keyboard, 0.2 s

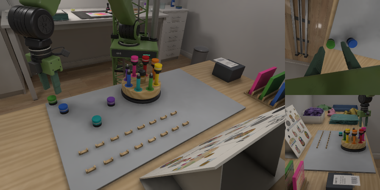R -319 373 541, 1 100 0, 90 0 -44, 49. Base. Camera 442, 3 57 82, 100 -6 0

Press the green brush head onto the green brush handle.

> a7 f11 s1
